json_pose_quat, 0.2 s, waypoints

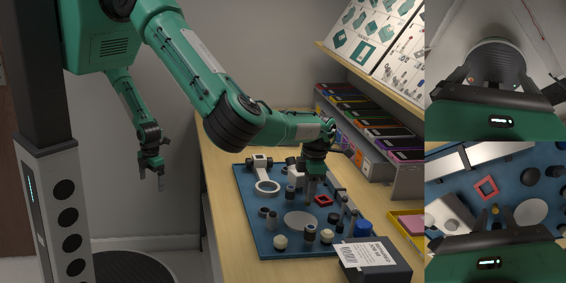R 388 -573 845, -1 0 -100, -66 -75 1, 36. L 269 46 652, 0 0 -100, 0 -100 0, 110. Base. Camera -518 -1132 1494, 62 66 -43, 73 -68 2
{"right": {"position": [0.388, -0.573, 0.845], "rotation": [0.002, 0.935, -0.355, -0.005], "gripper": 0.036}, "left": {"position": [0.269, 0.046, 0.652], "rotation": [0.001, -1.000, -0.001, 0.001], "gripper": 0.110}, "base": [0.000, 0.000, 0.000]}

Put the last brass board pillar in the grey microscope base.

{"right": {"position": [0.388, -0.573, 0.831], "rotation": [0.002, 0.935, -0.355, -0.004]}}
